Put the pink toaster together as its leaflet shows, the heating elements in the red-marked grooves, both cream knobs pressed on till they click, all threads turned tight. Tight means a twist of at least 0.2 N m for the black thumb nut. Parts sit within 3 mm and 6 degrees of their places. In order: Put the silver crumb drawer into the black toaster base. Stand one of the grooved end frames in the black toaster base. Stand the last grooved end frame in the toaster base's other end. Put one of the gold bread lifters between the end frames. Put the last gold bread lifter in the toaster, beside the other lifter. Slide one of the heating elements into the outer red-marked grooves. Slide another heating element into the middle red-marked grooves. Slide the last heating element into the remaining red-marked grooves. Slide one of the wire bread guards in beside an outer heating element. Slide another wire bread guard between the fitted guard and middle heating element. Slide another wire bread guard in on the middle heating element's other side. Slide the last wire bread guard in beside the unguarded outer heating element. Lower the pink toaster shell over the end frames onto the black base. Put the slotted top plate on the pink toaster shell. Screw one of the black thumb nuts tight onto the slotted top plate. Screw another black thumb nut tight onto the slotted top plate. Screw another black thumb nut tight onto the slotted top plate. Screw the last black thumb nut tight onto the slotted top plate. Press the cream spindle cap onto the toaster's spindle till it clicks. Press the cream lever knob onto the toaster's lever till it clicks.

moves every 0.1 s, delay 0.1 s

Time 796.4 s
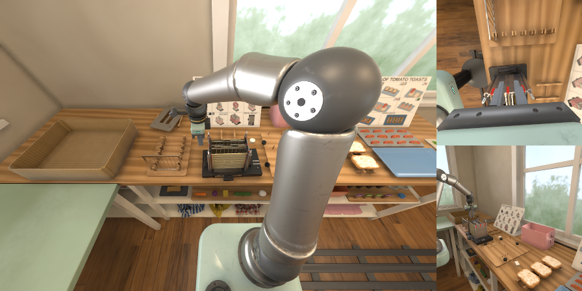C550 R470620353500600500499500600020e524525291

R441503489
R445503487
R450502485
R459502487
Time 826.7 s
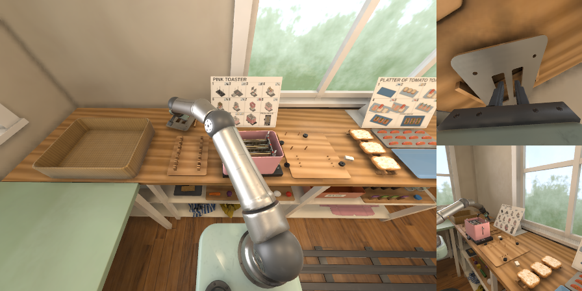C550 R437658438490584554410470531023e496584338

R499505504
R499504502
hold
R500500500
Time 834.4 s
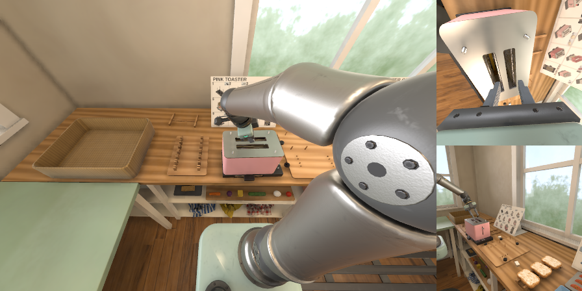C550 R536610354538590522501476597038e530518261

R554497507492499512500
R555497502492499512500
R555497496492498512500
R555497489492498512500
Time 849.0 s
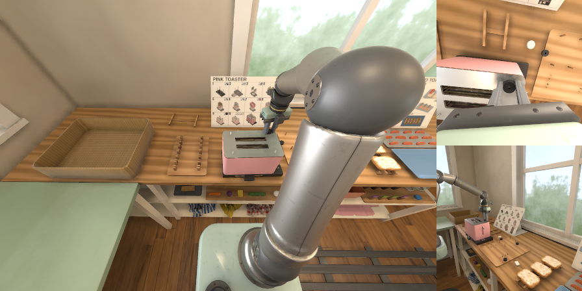C550 R554619365500600499600500500026e535523286

R500500500501555499500
R500500500501554499500
R500500500500554499500
R500500500500555499500
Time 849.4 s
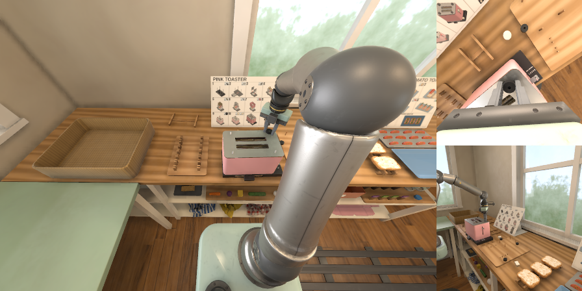C550 R554619366500600500567500426026e533523286

R500500500500555499500e491500502
R500500500500554499500
R500500500500554499500
R500500500500555500500
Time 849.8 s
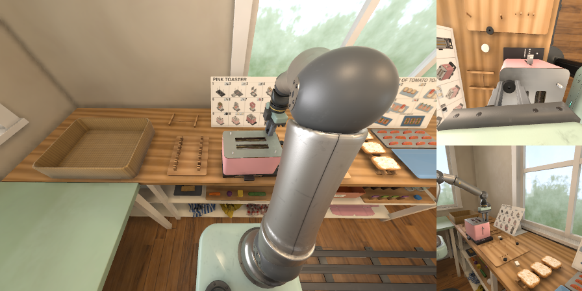C550 R554619366501600500491500400026e529523287

R500500500500555500500
R500500500500554499500
R500500500500554500500
R500500500500555500500
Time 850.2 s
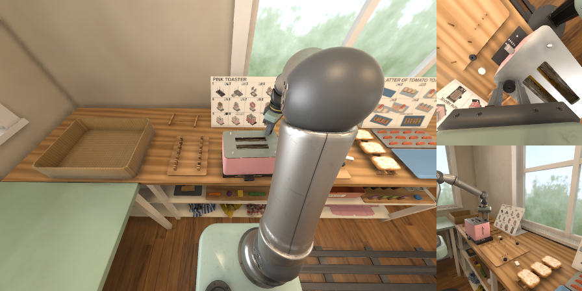C550 R554619366500600500420500440026e527524288

R500500500500553499500
R500499500500545500500
R500499500500535499500
R500499500500519499500
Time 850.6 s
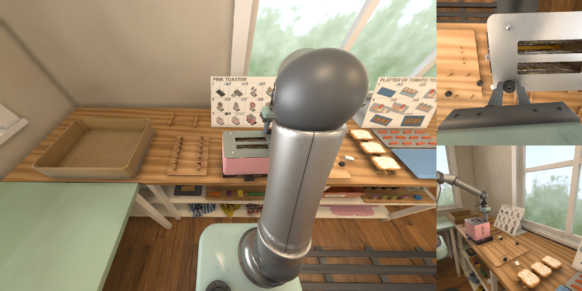C550 R554619366500600499400500505026e524524289

R500499500500506500500
hold
hold
R500499500500488500510
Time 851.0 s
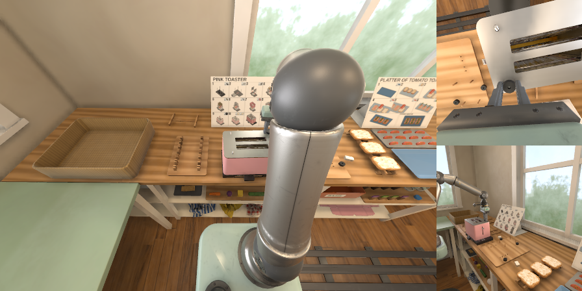C550 R554619366500600499401500510026e524524289

R500499500500475500507
R500500500500461500500
R500500500500451500500
R500500500500447500500
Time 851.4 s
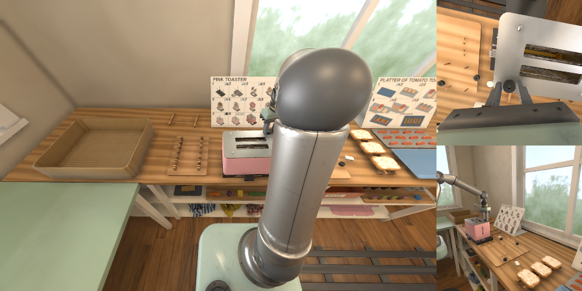C550 R554619366500600499410500456033e526524288

R500500500500446501500
R500500500500445501500
R500500500500445500500
R500500499500446500500
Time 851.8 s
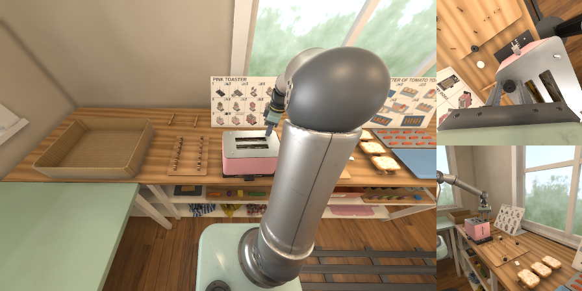C550 R554619366500600500473500404033e529523287

R500500500500446500500
R500500500500445500500
R500500500500445500500
R500500500500446501500
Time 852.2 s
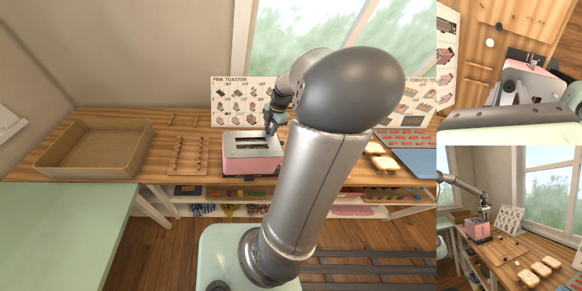C550 R554619366500600500553500415033e532523286

R500500500499446500500
R500500500500446500500
R500500500500445500500
R500500500500445500500
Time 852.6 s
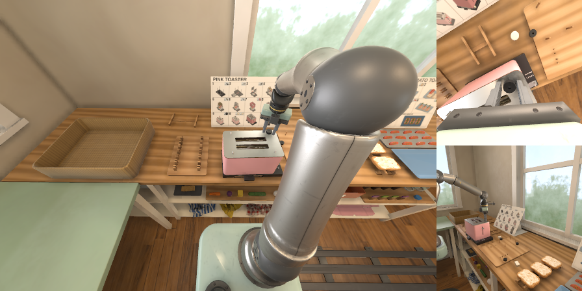C550 R554619365500600500598500482033e534523286

R500500501500446500500
R500500500500446500500
R500500500499445500500
R500500500499445500500
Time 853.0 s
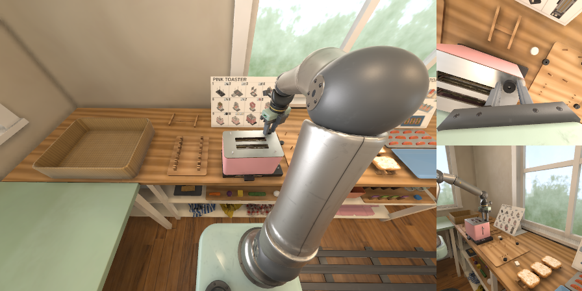C550 R554619366500600500579500561033e536523286

R500500500500446500500
R500500499500446500500
R500500500500446500500
R500500500500446501500
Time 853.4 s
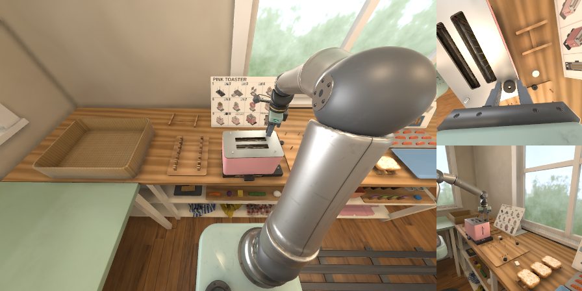C550 R554619366500600500508500600033e538523285

R500500500500447501500
R500500500500456500500
R500500500500469500500
R500500500500484500500
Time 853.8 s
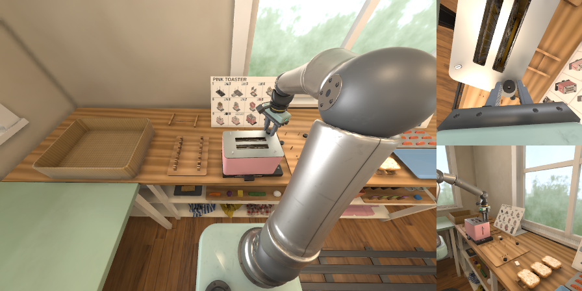C550 R554619365500600500446500584033e540523285

R500500500500495500500
hold
R500500500
R500500500500502500485
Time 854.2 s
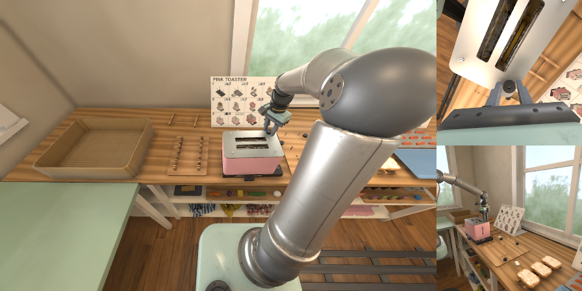C550 R554619365500600500442500581033e540523285

R500500500500512500500
R500500500500524500500
R500500500500538500500
R500500500500549500500
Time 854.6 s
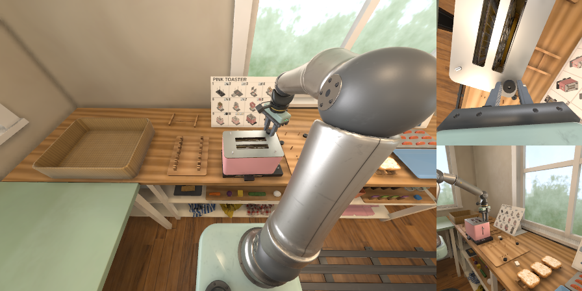C550 R554619366500600500474500597026e539523285

R500500500500553499500
R500500500500554499500
R500500500500555500500
R500500500500555500490
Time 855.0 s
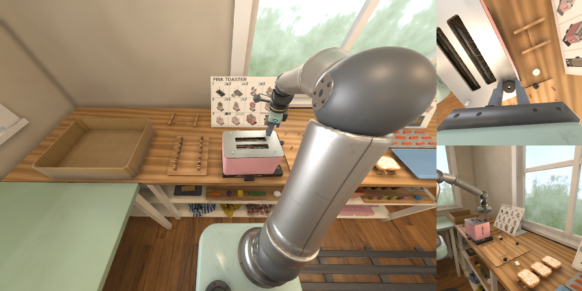C550 R554619366500600500553500585025e537523285

R500500500500554500500
R500500500500554500500
R500500500500555499500
R500500500500555499500
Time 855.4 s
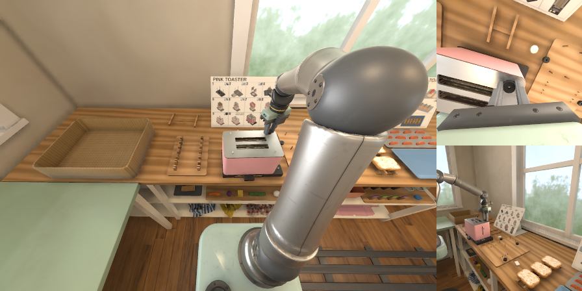C550 R554619366500600500598500517025e535523286

R500500500500555499500
R500500500500554499500
R500500500500554499500e491500501
R500500500500555499500
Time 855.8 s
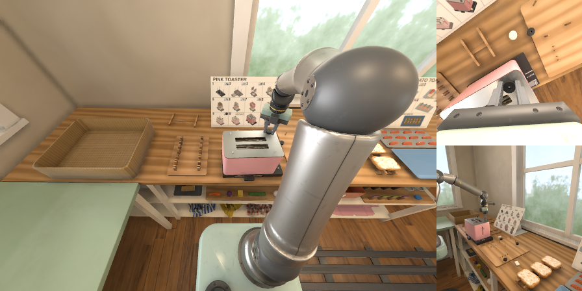C550 R554619366500600500579500439025e533523286

R500500500500555499500
R500500500500555500500
R500500500500554500500
R500500500500554500500
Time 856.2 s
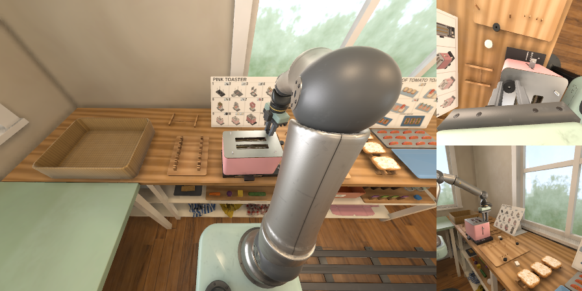C550 R554619366500600500508500400025e530523287

R500500500500555500500
R500500500500555500500
R500500500500554500500
R500499500500554500500
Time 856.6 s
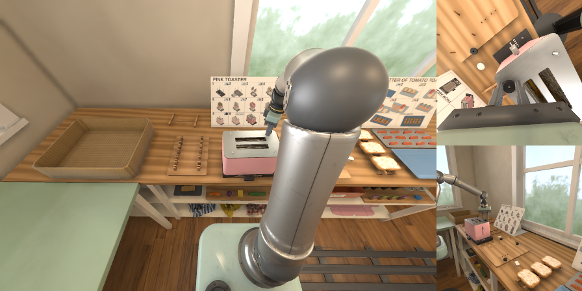C550 R554619366500600500431500427025e528523287

R500499500500555500500
R500499500500553500500
R500499500500543500500
R500499500500531500500
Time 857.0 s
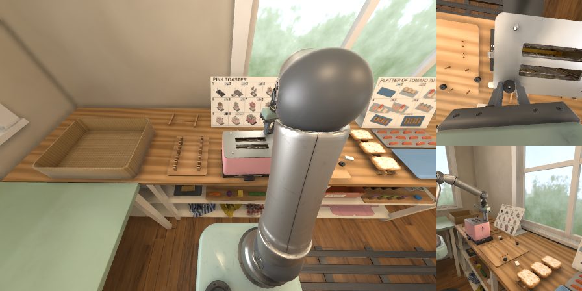C550 R554619365500600500400500495025e525524288

R500499500500517500500
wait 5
R500498501
hold
hold
R500498501500489500510
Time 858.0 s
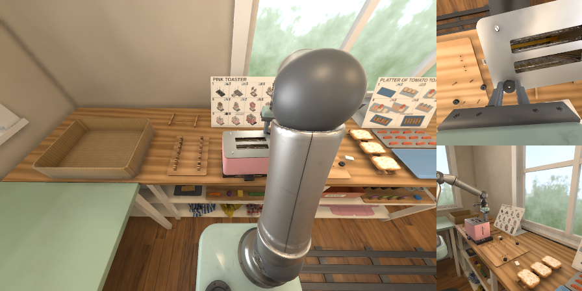C550 R554619366500600500400500510025e524524288

R500498501500476500508
R500499500500462500500
R500500499500451500500
R500500499500447500500
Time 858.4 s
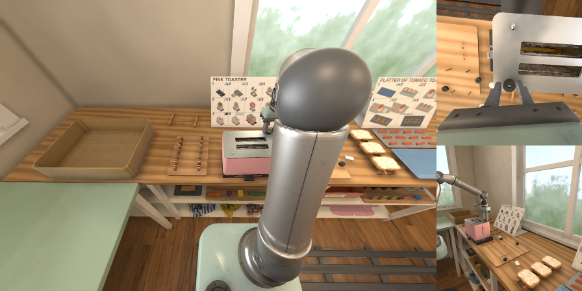C550 R554619366500600500406500466035e527524288

R500500500500446500500
R500500500500446500500
R500500500500445500500
R500500500500445500500
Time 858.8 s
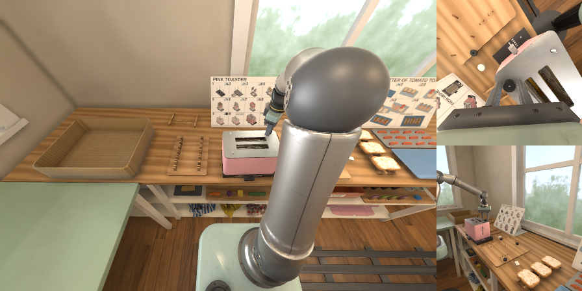C550 R554619366500600500461500408033e529523287

R500500500500446500500
R500500500500446500500
R500500500499445500500
R500500500499445500500
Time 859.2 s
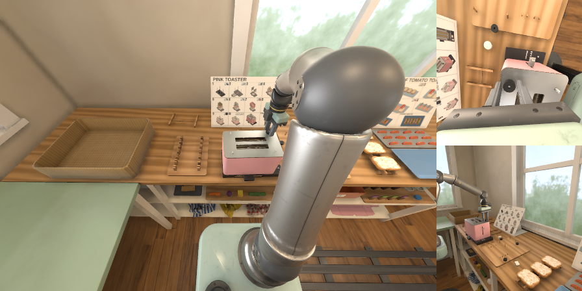C550 R554619366500600500543500410033e532523286

R500500500500446501500
R500500500500446501500
R500500500500445500500
R499500500500445500500
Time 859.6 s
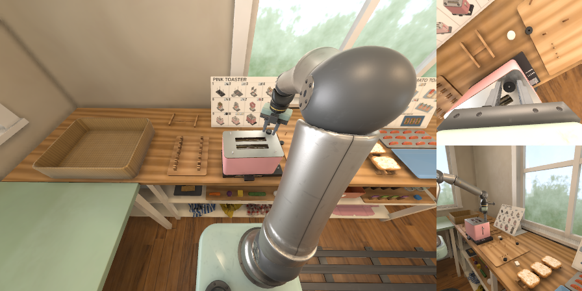C550 R554619366500600500596500471033e534523286

R500500500500446500500
R500500500500446500500
R500500500500446500500
R500500500500445500500
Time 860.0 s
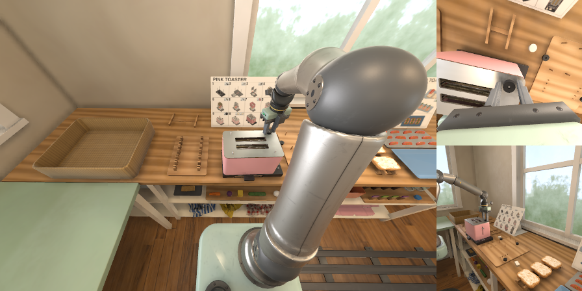C550 R554619366500600500586500551033e536523285

R500500500500445500500
R500500500500446500500
R500500500500446500500
R500500500500445500500
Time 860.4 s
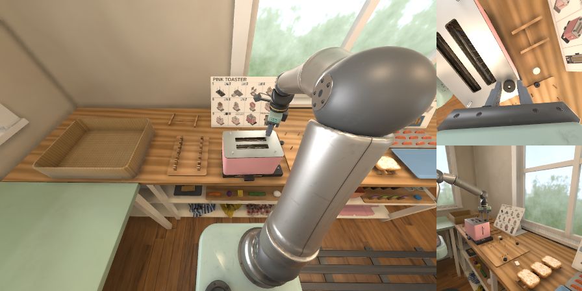C550 R554619366500600500520500598033e538523285

R500500500500447500500
R500500500500458500500
R500500500500471500500
R500500500500485500500
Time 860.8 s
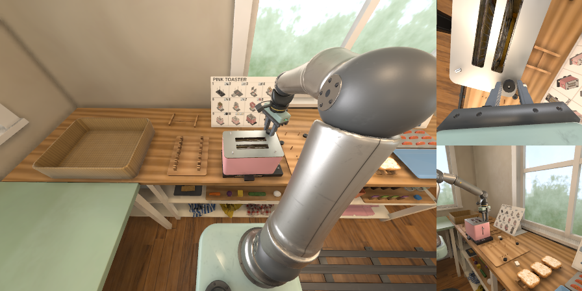C550 R554619366500600500451500587033e540523284

hold
hold
R500500500500500500500
hold
R500500500500506500485
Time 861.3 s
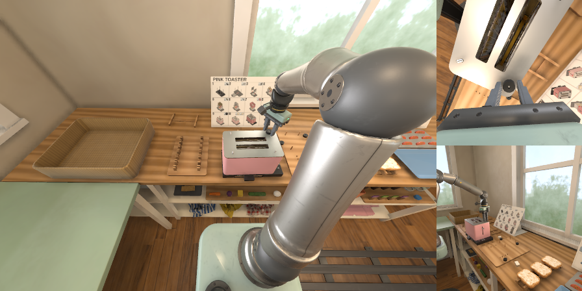C550 R554619366500600500444500583033e540523285

R500500500500516500500
R500500500500530500500
R500500500500544500500
R500500500500552500500
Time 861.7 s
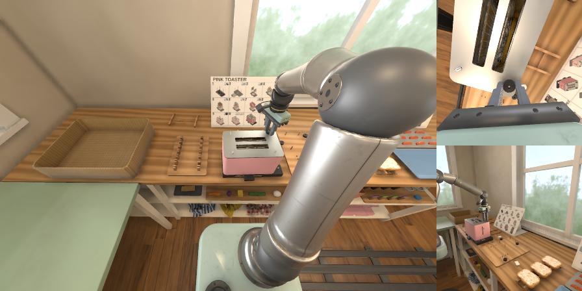C550 R554619366500600500475500597026e539523285

R500500500500554500500
R500500500500555500490
R500500500500555500500
R500500500500555499500
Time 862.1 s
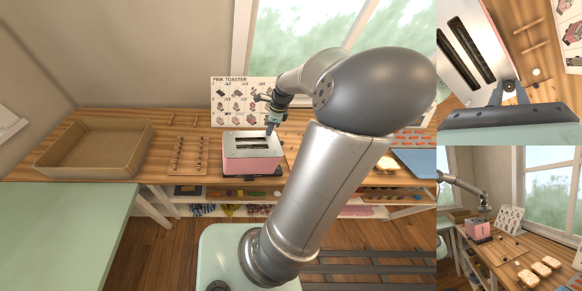C550 R554619366500600500554500584026e537523285

R500500500500555499500
R500500500500554499500
R500500500500554499500
R500500500500555499500
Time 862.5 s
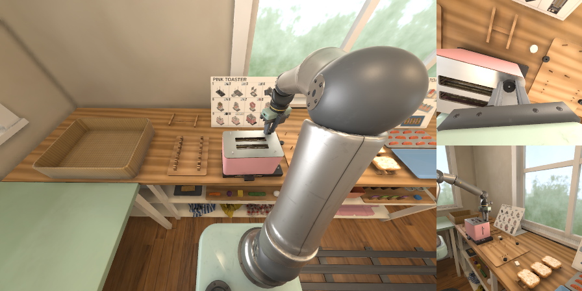C550 R554619366500600500599500516026e535523286

R500500500500555499500
R500500500500554499500e491501501
R500500500500554499500
R499500500500554499500
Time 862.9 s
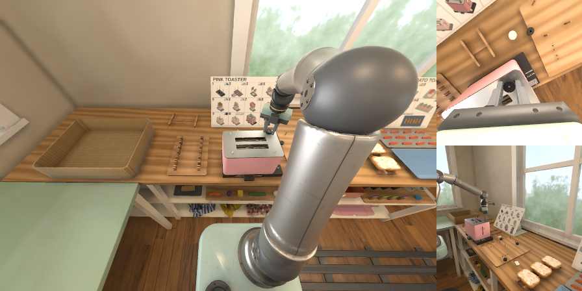C550 R554619366500600500578500438026e532523286

R499500500500555499500
R499500500500555499500
R500500500500554500500
R499500500500554500500
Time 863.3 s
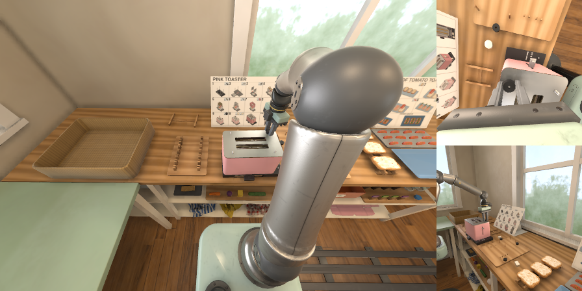C550 R554619366500600500506500400026e530523287

R499500500500555500500
R499500500500555500500
R499499500500554500500
R499499500500554500500
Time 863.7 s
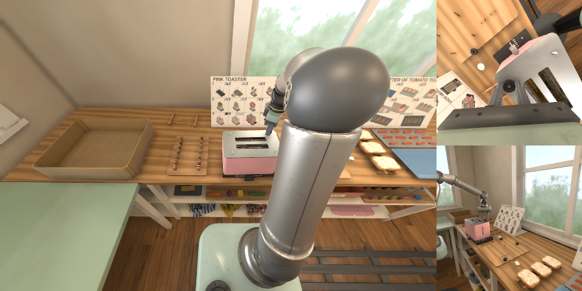C550 R554619366500600500430500428026e527523287

R499499500500555500500
R499499500500548500500
R500499500500536500500
R500499501500523500500
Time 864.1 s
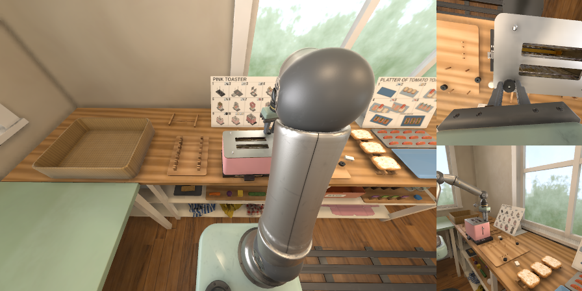C550 R554619365500600500400500495026e525524288

hold
R499499501500502500500
hold
hold
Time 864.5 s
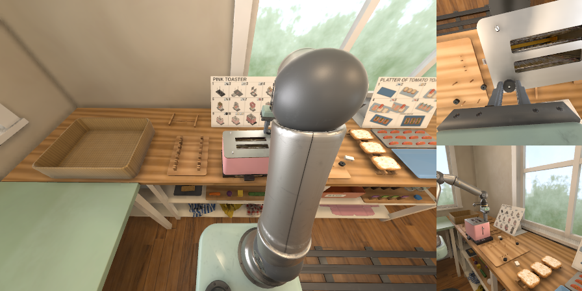C550 R554619366500600500401500510026e524524288

R500499500500490500510
R500499500500478500507
R500500500500463500500
R500500500500451500500
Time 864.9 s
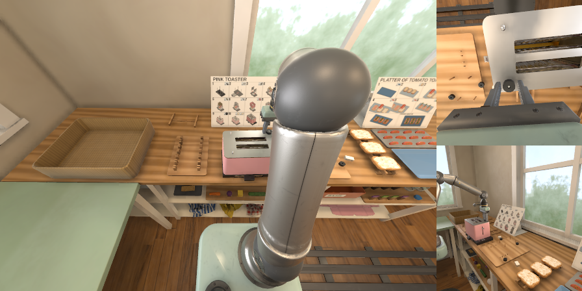C550 R554618366500600500401500487033e526524288

R500500500500446500500
R500500500500445500500
R500500500500446500500
R500500500500446500500
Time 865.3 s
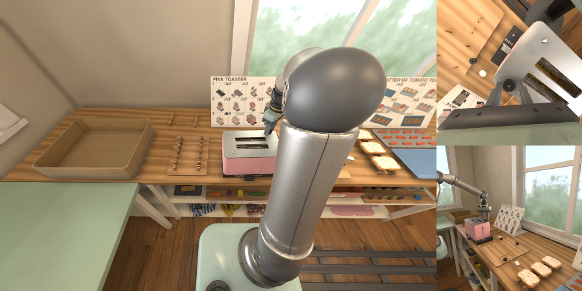C550 R554618366500600500442500419033e529523287

R500500500499445500500
R500500500499445500500
R500500500500446501500
R500500500500446501500
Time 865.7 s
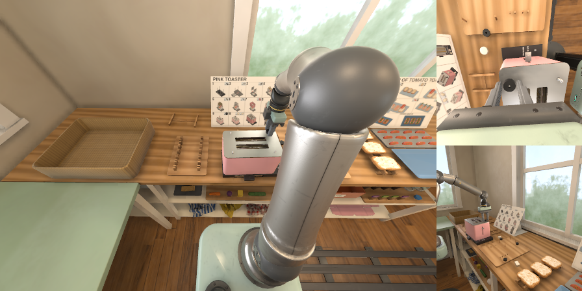C550 R554618366501600500521500402033e531523286

R500500500500446500500
R500500500500446500500
R501500500500445500500
R500500500500445500500
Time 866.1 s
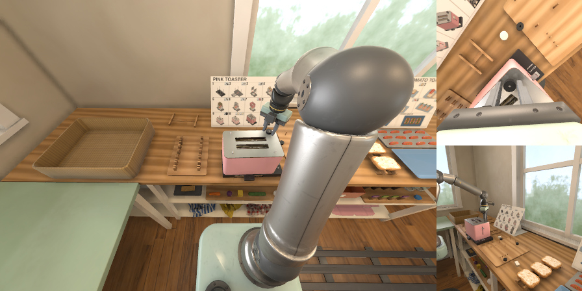C550 R554618366500600500587500450033e533523286

R500500500500445500500
R500500500500446500500
R500500500499446500500
R500500500499445500500
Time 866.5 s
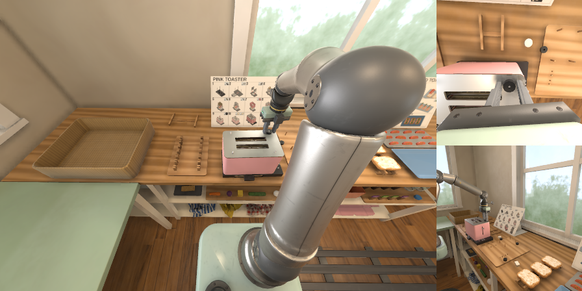C550 R554618366500600500595500530033e535523285

R500500500500445500500
R500500500500446500500
R500500500500446500500
R500501500500445501500
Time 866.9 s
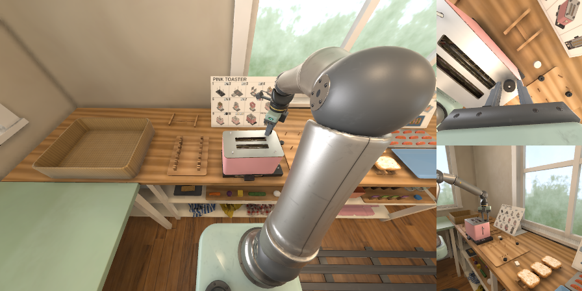C550 R554618366501600500541500591033e537523285

R500500500500445501500
R500500500500448500500
R500500500500459500500
R500500500500473500500
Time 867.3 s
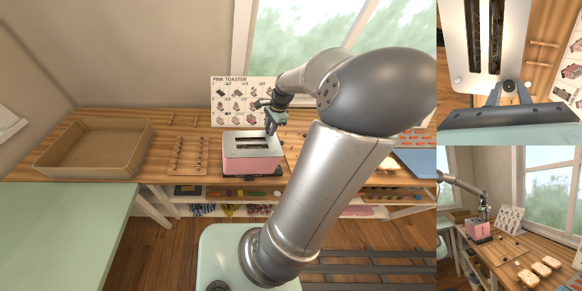C550 R554619366500600500464500593033e539523285

R500500500500486500500
hold
hold
hold
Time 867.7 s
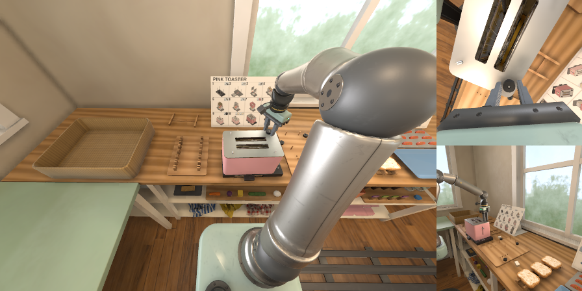C550 R554618366500600500447500585033e540523285

hold
hold
R500501500
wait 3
R500500500500510500485
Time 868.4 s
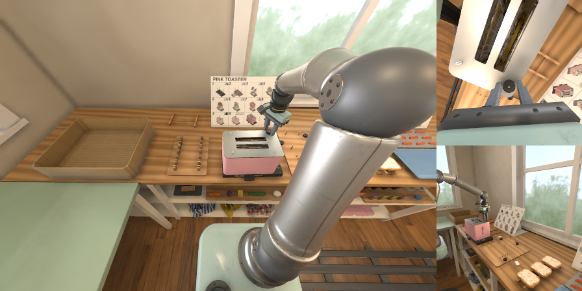C550 R554619366500600500447500585033e540523285

R500500500500521500500
R500500500500536500500
R500500500500548500500
R500500500500553500500
